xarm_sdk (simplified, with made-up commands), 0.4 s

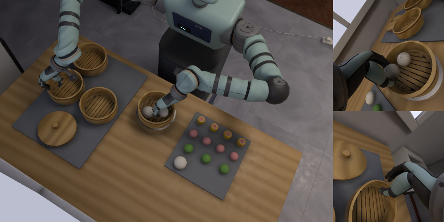R 686 -328 918, -1 0 -100, 71 -71 -1, 28, tips 13 19 104, 18 59 105, 4 60 105. L 543 84 899, 0 0 -100, -89 46 0, 36, tips 13 -14 104, 18 -62 105, 3 -62 105. Base. Camera 1006 289 1916, -41 -17 -89, -50 86 7
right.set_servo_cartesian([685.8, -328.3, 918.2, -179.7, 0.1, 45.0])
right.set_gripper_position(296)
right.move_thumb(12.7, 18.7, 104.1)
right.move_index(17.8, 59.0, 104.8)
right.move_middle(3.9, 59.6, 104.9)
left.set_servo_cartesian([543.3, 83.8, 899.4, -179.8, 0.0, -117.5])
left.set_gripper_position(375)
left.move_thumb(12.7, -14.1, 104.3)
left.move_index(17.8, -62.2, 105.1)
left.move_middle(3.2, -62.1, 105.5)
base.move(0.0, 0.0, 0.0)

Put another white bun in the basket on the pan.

right.set_servo_cartesian([685.7, -328.1, 918.5, -179.7, 0.1, 45.0])
right.move_thumb(12.4, 18.4, 104.0)
right.move_index(17.7, 59.1, 104.8)
right.move_middle(3.9, 59.7, 104.9)
left.set_servo_cartesian([543.4, 83.7, 889.3, -179.7, -0.2, -117.5])
left.set_gripper_position(217)
left.move_thumb(13.4, -24.1, 102.7)
left.move_index(17.7, -55.6, 104.1)
left.move_middle(3.2, -58.5, 104.7)
base.move(0.2, -0.1, 0.0)
